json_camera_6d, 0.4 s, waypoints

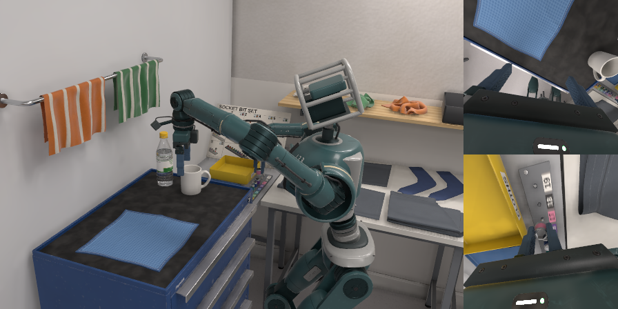R 130 76 2233, -2 93 37, 93 15 -33, 23. L -152 31 1490, -2 93 37, 7 -37 93, 110. Base. Camera 973, 2 -93 -37
{"right": {"position": [0.130, 0.076, 2.233], "rotation": [0.361, -0.336, 0.870, 0.932, 0.149, -0.329], "gripper": 0.023}, "left": {"position": [-0.152, 0.031, 1.490], "rotation": [-0.997, -0.048, 0.059, 0.073, -0.372, 0.926], "gripper": 0.110}, "base": [0.000, 0.000, 0.000]}

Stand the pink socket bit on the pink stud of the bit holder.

{"right": {"position": [0.135, 0.090, 2.240], "rotation": [0.361, -0.344, 0.867, 0.933, 0.149, -0.329], "gripper": 0.000}, "left": {"position": [-0.152, 0.031, 1.490], "rotation": [-0.997, -0.048, 0.059, 0.073, -0.371, 0.926], "gripper": 0.110}, "base": [0.000, 0.000, 0.000]}
